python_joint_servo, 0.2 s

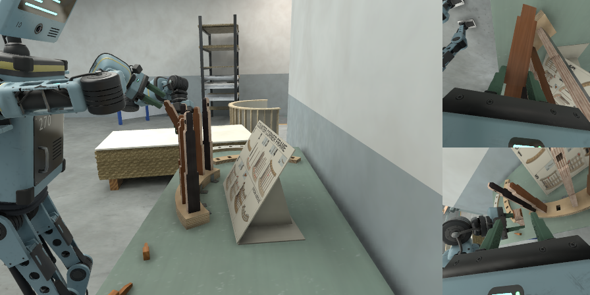R joints 101 12 -78 115 -140 97 122, 475 39 353, 81 16 -57, -21 -82 -53, 56. L joints 82 27 -59 77 -94 89 112, 555 114 211, 2 -42 -91, 92 -35 19, 39. Torso joints 507. Base. Camera 518 -1092 471, 16 95 -27, 98 -17 -2
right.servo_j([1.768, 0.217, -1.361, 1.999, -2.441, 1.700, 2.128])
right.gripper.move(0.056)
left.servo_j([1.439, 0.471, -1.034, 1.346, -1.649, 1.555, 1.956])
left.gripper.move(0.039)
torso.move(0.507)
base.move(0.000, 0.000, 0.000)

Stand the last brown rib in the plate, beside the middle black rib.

right.servo_j([1.745, 0.220, -1.383, 1.968, -2.474, 1.659, 2.116])
left.gripper.move(0.029)
